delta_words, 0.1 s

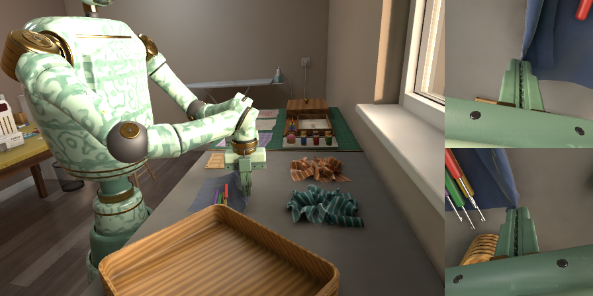R 39 383 728, 0 100 0, 100 0 -9, 2. L 42 392 936, -1 100 0, -100 -1 8, 2. Base. Camera 454, -3 33 95, 100 8 0

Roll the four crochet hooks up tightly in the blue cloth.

R right 15 down 10 near 2 tipaway 0 open 3 L right 10 down 8 near 1 tipaway 0 open 2 B500500500
